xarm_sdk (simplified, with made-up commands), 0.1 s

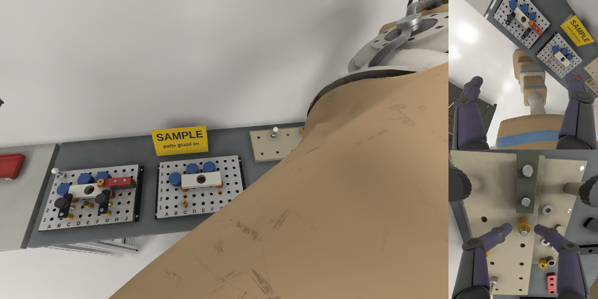R 40 -614 52, 0 0 -100, -73 68 0, 34, tips 0 -26 146, 0 25 147. L 403 76 527, 0 0 -100, 0 -100 0, 126, tips 0 75 146, 0 -74 147. Base. Head -49 60. Camera 58 -55 723, 33 -37 -87, -75 -66 0
right.set_servo_cartesian([39.8, -614.5, 52.3, 179.9, 0.0, -132.7])
right.set_gripper_position(231)
right.move_thumb(0.0, -25.8, 146.1)
right.move_index(0.0, 25.0, 146.6)
left.set_servo_cartesian([402.8, 76.2, 526.7, -179.8, 0.2, 0.0])
left.set_gripper_position(850)
left.move_thumb(0.0, 74.6, 146.0)
left.move_index(0.0, -74.0, 146.6)
base.move(0.0, 0.0, 0.0)
head.move(-48.8, 60.1)

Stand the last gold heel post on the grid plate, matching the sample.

right.set_servo_cartesian([38.4, -614.7, 46.5, 180.0, -0.2, -132.7])
right.move_thumb(0.0, -26.7, 146.1)
left.set_servo_cartesian([402.6, 76.3, 526.9, -179.9, 0.1, 0.0])
